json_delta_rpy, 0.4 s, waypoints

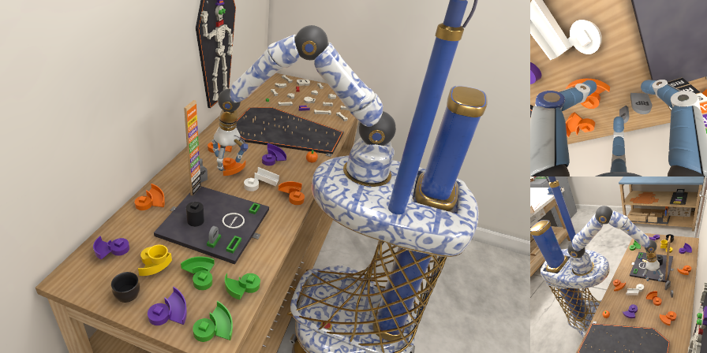R 554 71 114, 9 -6 -99, 80 60 4, 72, tips 0 -44 147, 38 22 147, -38 22 146. Base. Camera -29 1229 999, 28 -75 -59, -93 -38 5

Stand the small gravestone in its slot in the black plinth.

{"arm": {"position": {"x": 117.0, "y": -43.7, "z": -28.6}, "rotation": {"roll": 2.7, "pitch": 1.0, "yaw": -14.9}, "thumb": {"thumb_x": 0.0, "thumb_y": 0.0, "thumb_z": 0.1}, "index": {"index_x": 1.0, "index_y": 0.0, "index_z": 0.0}, "middle": {"middle_x": -0.3, "middle_y": 0.1, "middle_z": 0.0}}, "base": {"forward": 0.1, "left": 0.1, "turn_left": 0.0}}
